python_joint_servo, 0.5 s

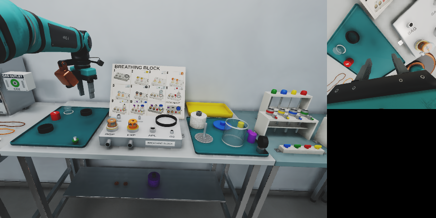R joints 11 7 89 0 84 -146, 713 -132 167, 0 0 -100, -72 -70 0, 57. Camera -76 -241 436, 86 -29 -41, -30 -95 4
arm.servo_j([0.198, 0.114, 1.559, -0.003, 1.467, -2.543])
arm.gripper.move(0.057)

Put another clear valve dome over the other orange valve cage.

arm.servo_j([0.044, 0.324, 1.288, 0.004, 1.526, -2.412])
